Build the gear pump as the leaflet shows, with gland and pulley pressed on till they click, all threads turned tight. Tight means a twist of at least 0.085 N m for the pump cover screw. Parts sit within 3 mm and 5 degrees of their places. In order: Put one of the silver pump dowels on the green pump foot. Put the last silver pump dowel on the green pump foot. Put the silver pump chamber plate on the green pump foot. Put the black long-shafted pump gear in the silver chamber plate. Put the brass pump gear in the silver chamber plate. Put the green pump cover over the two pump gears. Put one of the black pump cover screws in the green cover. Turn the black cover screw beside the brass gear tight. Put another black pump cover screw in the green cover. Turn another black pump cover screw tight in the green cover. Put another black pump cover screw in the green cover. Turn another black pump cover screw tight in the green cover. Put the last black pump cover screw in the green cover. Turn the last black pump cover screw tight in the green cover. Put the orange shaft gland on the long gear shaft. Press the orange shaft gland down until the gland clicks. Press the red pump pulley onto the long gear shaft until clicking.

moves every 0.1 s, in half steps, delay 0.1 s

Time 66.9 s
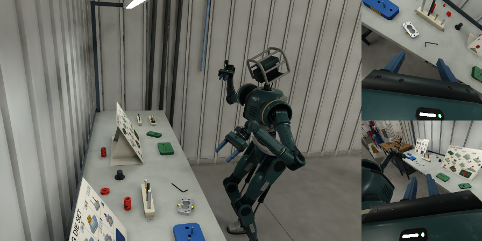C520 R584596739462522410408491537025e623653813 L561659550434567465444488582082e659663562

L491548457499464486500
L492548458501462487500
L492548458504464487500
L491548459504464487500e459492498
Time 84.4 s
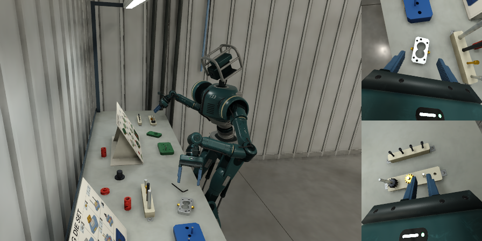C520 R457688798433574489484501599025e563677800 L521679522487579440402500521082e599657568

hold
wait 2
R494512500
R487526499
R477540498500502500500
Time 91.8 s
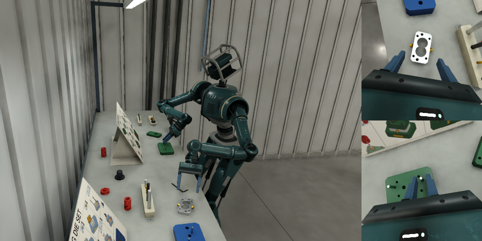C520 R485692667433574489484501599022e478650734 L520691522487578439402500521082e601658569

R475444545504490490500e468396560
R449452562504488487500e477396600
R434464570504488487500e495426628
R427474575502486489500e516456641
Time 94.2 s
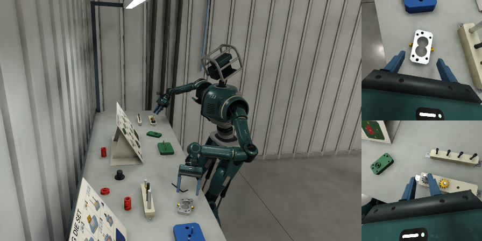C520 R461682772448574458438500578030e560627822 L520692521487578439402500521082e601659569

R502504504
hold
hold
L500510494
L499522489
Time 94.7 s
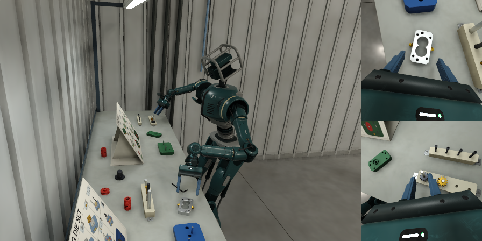C520 R462683773448574457437500578030e560627822 L520693521487578439402500521082e601659569

L499536480
L499542475
L497534479
L496522486
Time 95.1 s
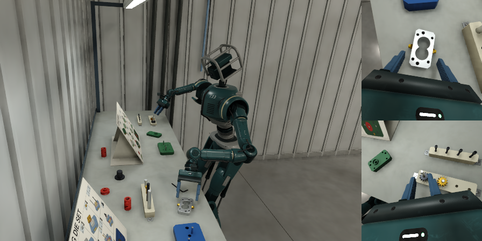C520 R462683773448574457437500578030e560627822 L520700517487578439402500520082e599661570

L498508493
hold
hold
L500500500500498500460
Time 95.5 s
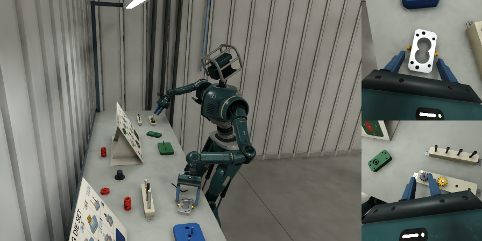C520 R462683773448574457437500578030e560627822 L520702516487578439402500521082e599661570

hold
hold
hold
hold
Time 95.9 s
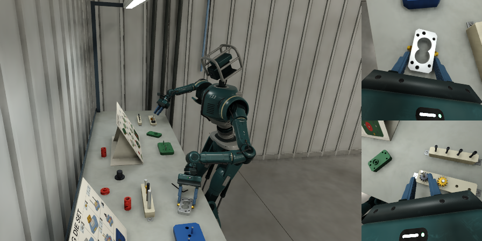C520 R462683773448574457437500578030e560627822 L520702516488578439402500520058e599662571

hold
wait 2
L500490500
L497478503500504500500
L492464517500516500500
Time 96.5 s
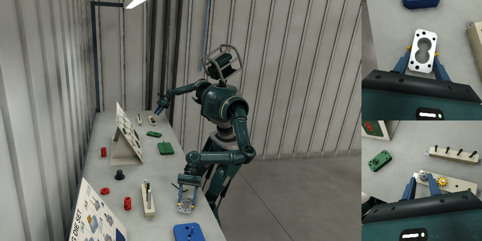C520 R462683773448574457437500578030e560627822 L519700516487579439402500521058e599661570

L488458535500530500500
L484462550500536500500
L480472558500538500500
L478480563500538500500
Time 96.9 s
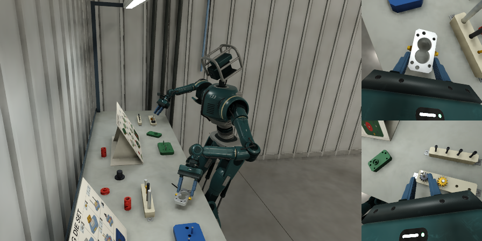C520 R462683773448574457437500578030e560627822 L516693526473578444410500543058e605656568

L478484566500538500500
L480486568500538500500
L480486568500538500500
L478486566500540500500
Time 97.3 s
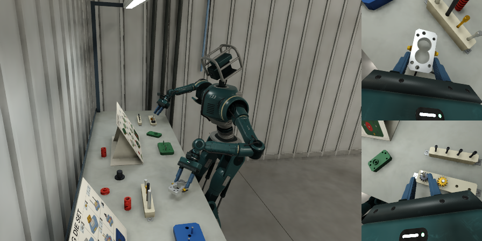C520 R462683773448574457437500578030e560627822 L512690540459578453425500566058e610651567

L480488568500540500500
L481488566500538500500
L481488569501538501500
L481488569501538501500
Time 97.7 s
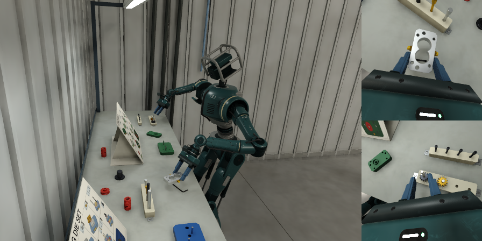C520 R462683773448574457437500578030e560627822 L508687554447578467447500585058e612648567

L481488569500538500500
L481490569500538500500
L481490572500538500500
L481492572501538501500
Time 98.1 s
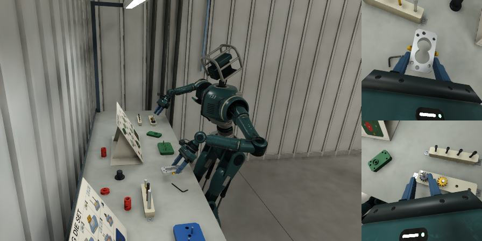C520 R462683773448574457437500578030e560627822 L504685569441579483472500596058e611648567

L482490570501540501500
L484492569500540500500
L484492572500538500500
L483494573500538500500
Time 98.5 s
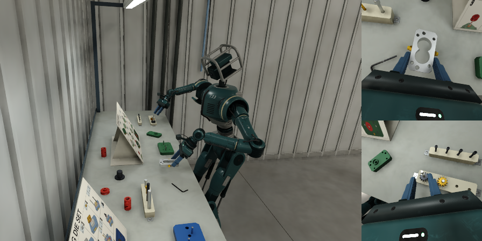C520 R462683773448574458437500578030e560627822 L500684583438578500500500600058e607651567

L484494572500538500500
L485494570503538500500
L485494570503538500500
L487496572500538500500
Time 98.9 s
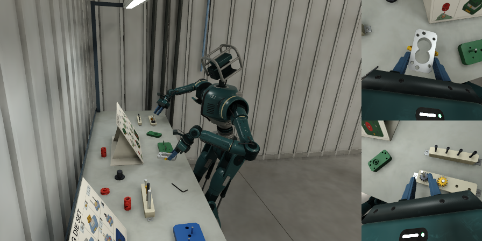C520 R462683773448574458437500578030e560627822 L497683598441579518528500596058e600656568

L487496572500538500500
L487496572501538501500
L487496569501538501500
L488496570500538500500
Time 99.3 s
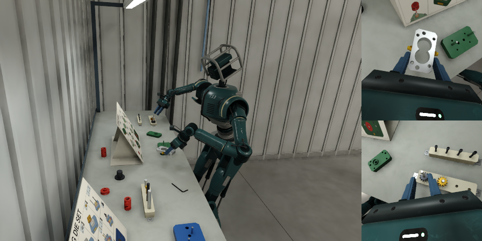C520 R462683773448574458437500578030e560627822 L495682613448578533553500585058e591661570

L488498570500538500500
L488498570501538501500
L488498570501540501500
L488498570500538500500
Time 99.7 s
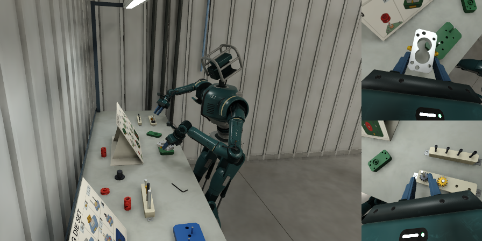C520 R462683773448574458437500578030e560627822 L492682628459578547575500566058e579665574

L489500569500538500500
L489502569503538500500
L491504567503538500500
L492510566500538500500
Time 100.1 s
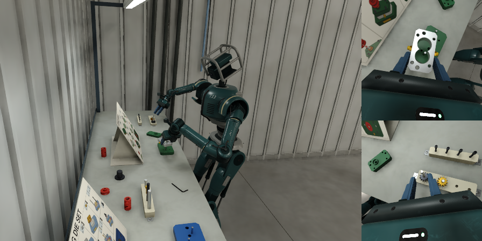C520 R462683773448574458437500578030e560627822 L490682642473578557590500543058e567667579

L492514563500536500500
L494520546500530500500
L497520524501522501500
L500514508
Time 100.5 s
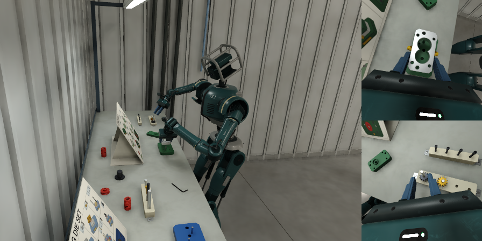C520 R462683773448574457437500578030e560627822 L489686652487578561598500522058e559668585

hold
L500500500500500500500
L500498500
hold
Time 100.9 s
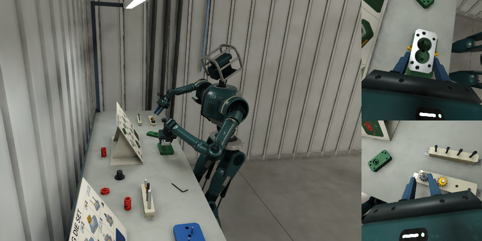C520 R462683773448574457437500578030e560627822 L489687652487578561598500520058e559669585

hold
L506504500500498500500
L510508501500496500500
L510514501
L506516500
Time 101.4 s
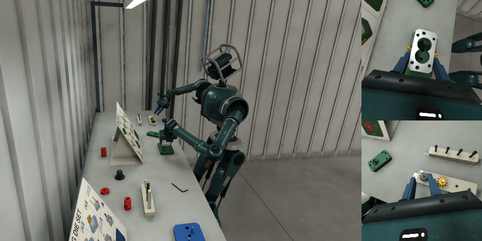C520 R462683773448574457437500578030e560627822 L490688652486578561598500522058e560669585

L501520499
L499524499
L500526500
L500526500
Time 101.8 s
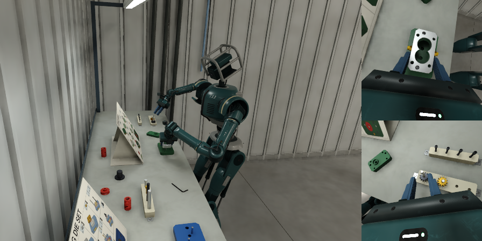C520 R462683773448574457437500578030e560627822 L490693652486578561598500522058e562671585

L500520500
L500514500
L500506500
L501504499
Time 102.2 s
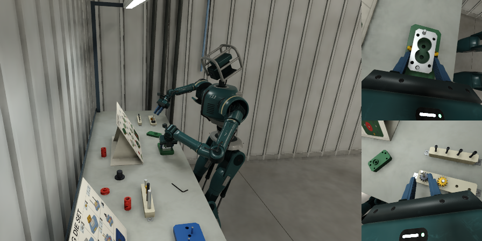C520 R462683773448574457437500578030e560627822 L490696652486578561597500522058e563672586

hold
hold
hold
R494510497 L501504499499500499514
R487522494 L501502499
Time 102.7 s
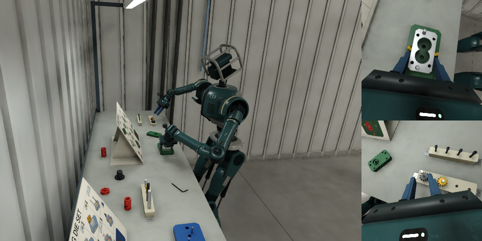C520 R462684773448574457437500578030e559627822 L490696652485578561598501522060e563672585

R479534487 L501496496
R475538483e458504502 L501486490
R481532485 L503474481
R487518491500500500470 L506462476500496500500
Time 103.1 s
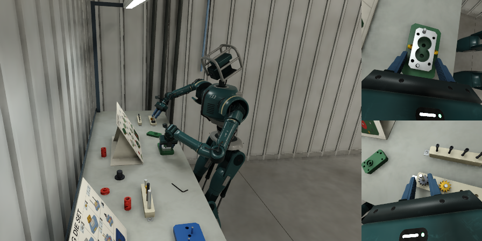C520 R457690770448574457437500577030e553628822 L490695651486578561598500522072e563671585

R496508496 L503452473501484499500
R499502499 L500450470503470500500e519490482
L496448469504464501500
L495450466503462503500
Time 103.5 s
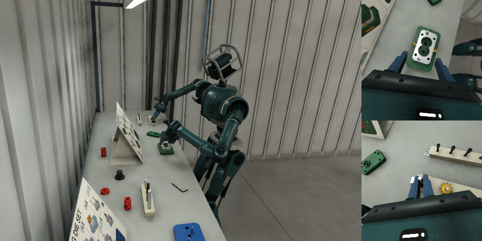C520 R456692769448574458437500577009e550628822 L491684644475577559592500539072e567668580

L492450464501462501500
L494450462503462503510
L494450462503462503500
L495452461503462503500
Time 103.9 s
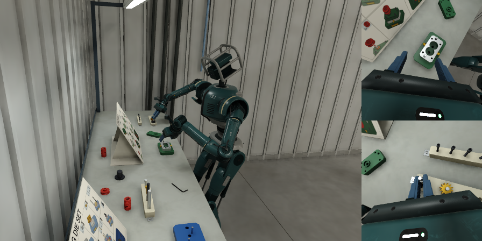C520 R456692769448574458437500577009e550628822 L490673636459576551578500563081e572664576

L494452459503462503500
R500500500 L494452459501462501500
L494452459501462501500
L495452461502462504500
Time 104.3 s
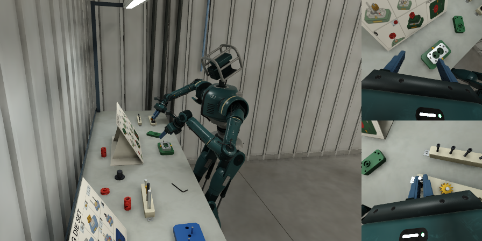C520 R456692769448574458437500577009e550628822 L488663628445574538557500582082e574660573

L496452456502462504500
L496452456500464503500
L496452456501464501500
L498452458502462504500
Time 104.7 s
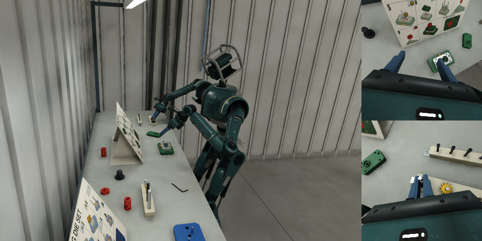C520 R456692769448574458437500577009e550628822 L488653619436573523534500594082e574656570

L498452458502462504500
L496454456500462503500
L496454456500462503500
L499454456500462503500
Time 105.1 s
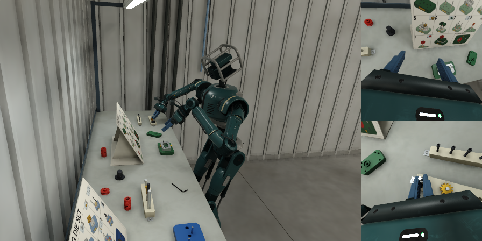C520 R456692769448574458437500577009e550628822 L487643610430571505506500600082e571651569

L499452456500462503500
L499452456497462503500
L499452456497462503500
L501454457499464504500e483456495
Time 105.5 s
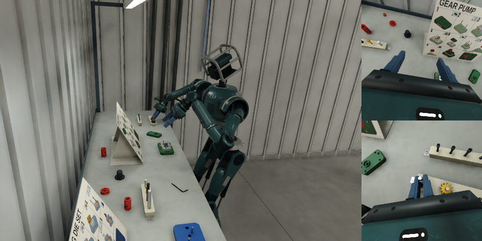C520 R456692769448574458437500578009e550628822 L487633600430569485479500598082e566645569

L501464466500470503500e495454490
L503472473499478501500e500462492
L502484486499488501500
hold
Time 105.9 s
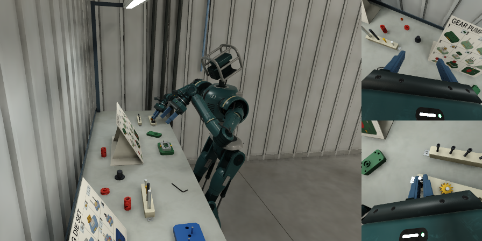C520 R456692769448574458437500578009e550628822 L487628595432568473463500593082e565638568

hold
hold
R500494500
R500488500
R500478500
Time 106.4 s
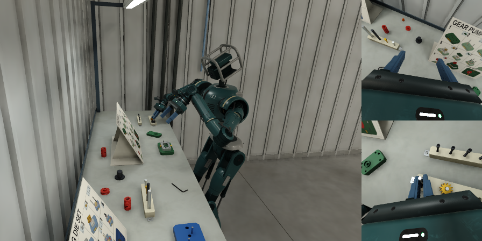C520 R456691769448574457437500578009e550628822 L487627595432568473463500593082e565638567

R500468494
R497458468500496500500
R494456438500494500500
R491466408500492500500e448500499
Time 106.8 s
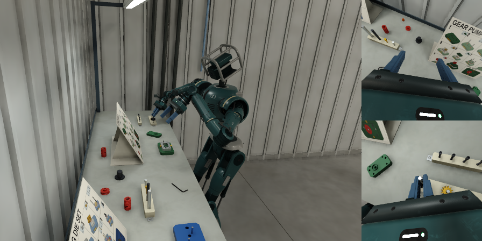C520 R456683763449574456435500576009e548627822 L487627595432568473463500593082e565638567

R491478393500492500500e427502494
R493484386500494500500
R494488384499494499500
R497492384
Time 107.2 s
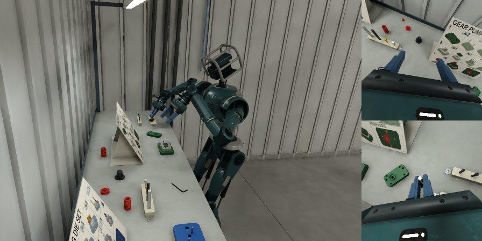C520 R454679743451574455432500573009e536627821 L487627595432568473463500593082e565638567

R501492385
R505492386
R508492386
R512494387500502500500
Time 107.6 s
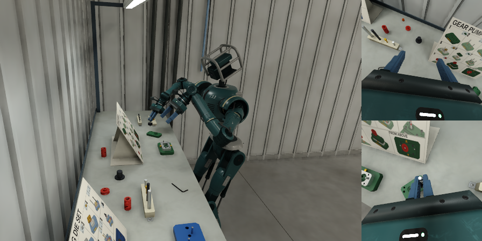C520 R454678719451574454431500573009e514625813 L487627595432568473463500593082e565638567

R520496389500504500500e395492419
R528496391499506499500e404492406
R536494395499508499500e412494397
R544496397500510500500e418502388
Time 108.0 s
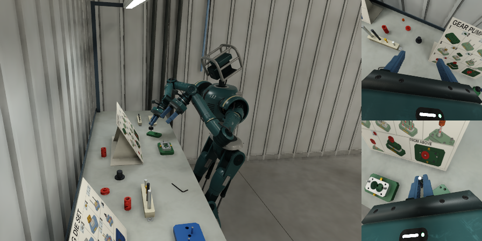C520 R458677695450574456434500575009e493624796 L487627595432568473463500593082e565637567

R548494398500510500500e428502376
R556498402499512499500e439504367
R560498406500514500500e453504361
R566498412500514500500e468510353
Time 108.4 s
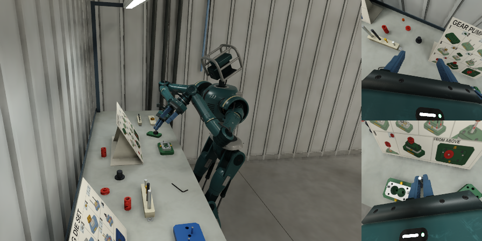C520 R471676672446574461442500581009e475624763 L487627595432568473463500593082e565638567

R569500414500514500500e482510352 L500500500
R570506423500516500500e497514357
R563514436500516500500e509518373
R544520457499512499500
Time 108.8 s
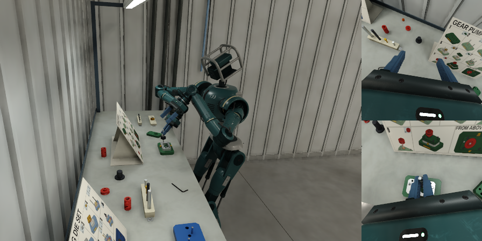C520 R485677655441574468451500587009e474627734 L487627595432568473463500593082e565638568

R524520479499508499500
R508514494
hold
hold
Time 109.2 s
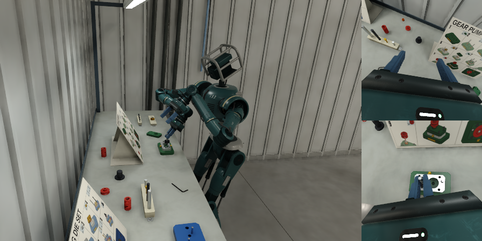C520 R488680652440574469455500589009e475630728 L487627595432568473463500593082e565637567

hold
R500506500
R499512499
R497520497
R497524497
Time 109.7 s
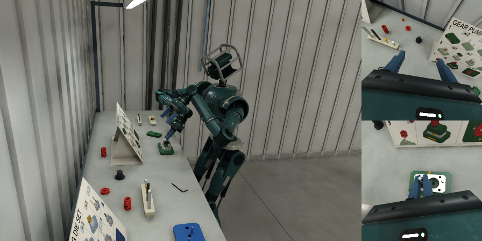C520 R488683652440574469454500589009e475631728 L487627595432568473463500593082e565637567

R499524499
R500520500
R500520500
R500524500
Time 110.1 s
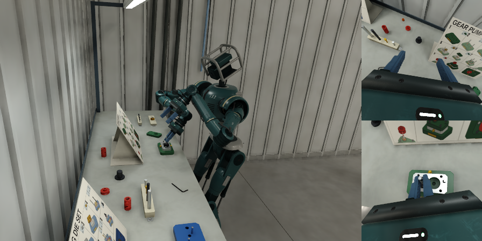C520 R487686652440574469455501589009e475634728 L487627595432568473463500593082e565637567

R501530501
R501534501
R504534501
hold
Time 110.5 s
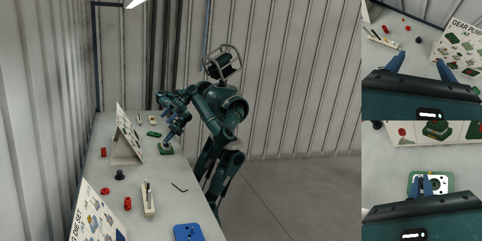C520 R486689652439572468455501589009e476635728 L487628595432568473463500593082e565638567

hold
hold
R507508504
R507498504
R507482504
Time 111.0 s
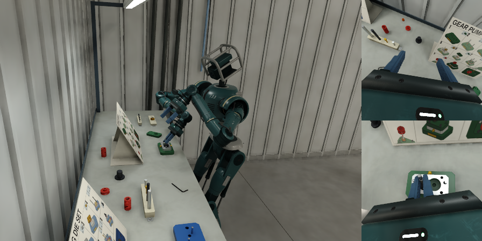C520 R486688652438572468455500589009e476635728 L487628595432568473463500593082e565638567

R506464503
R506462503e498470496
R500470500e497476500
R499484499
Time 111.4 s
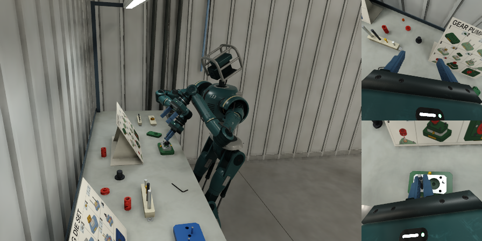C520 R487683652440574469454500589009e475632728 L487627595432568473463500593082e565638567

hold
hold
hold
R503502503
R507506504
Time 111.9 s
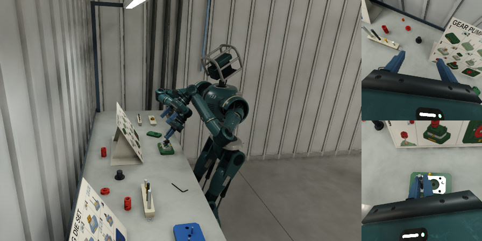C520 R487681652440574469454500589009e475630728 L487627595432568473463500593082e565638567

R510508507
R512510508
R509514505
R503518503
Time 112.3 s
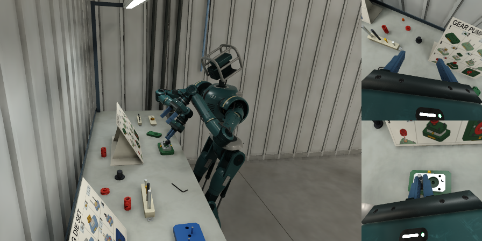C520 R489683653440574469454500589009e475632728 L487627595432568473463500593082e565638567

R500522500
R500524500
R501530501
R500536500
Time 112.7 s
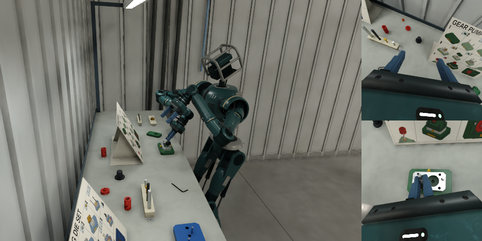C520 R489684653439573468455501589009e475633728 L488627595432568473463500593082e565638567

hold
hold
hold
R509520505
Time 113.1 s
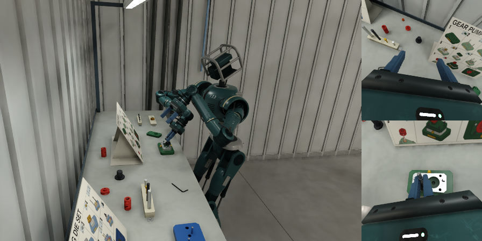C520 R488685653438572468455501589009e475634728 L488627595432568473463500593082e565638567

R509508505
R507492504
R507476504
R501466501
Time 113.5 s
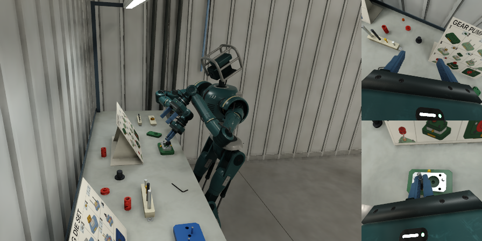C520 R489684653440574469454500589009e475632728 L487628595432568473463500593082e565638567

R500470500
hold
R500494500
hold
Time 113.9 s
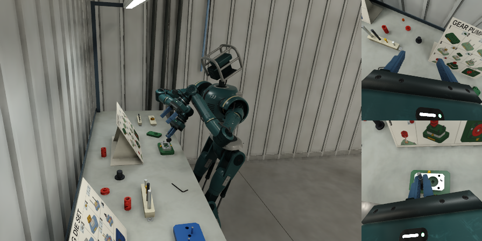C520 R490679653441574469454500589009e475630728 L487627595432568473463500593082e565638568

hold
R497506497495500509500
R494512497492500517500e504502487
R493518496489500525500e506492476
R493520496486500528500e507484468
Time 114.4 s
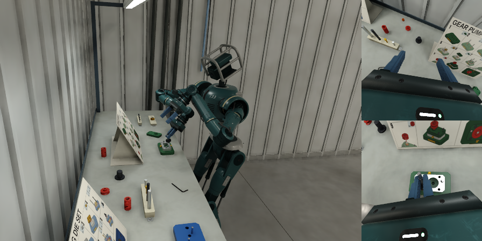C520 R489681653435568467455500589009e476630726 L487627595432568473463500593082e565638567

R494520497486500525500e510484466
R494514497490500520500e510480466
R497508497494500513500e507484474
Re502498491
